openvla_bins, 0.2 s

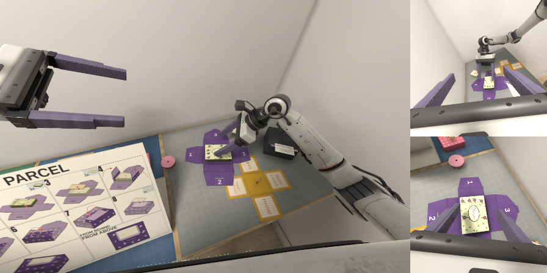R 63 29 572, -56 45 70, 23 -73 65, 98. L -184 -88 292, 88 1 47, 23 86 -46, 128. Base. Camera 1365, 0 -67 -75

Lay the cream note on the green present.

136 114 129 128 160 163 176 135 125 149 114 86 117 175 128 128 128
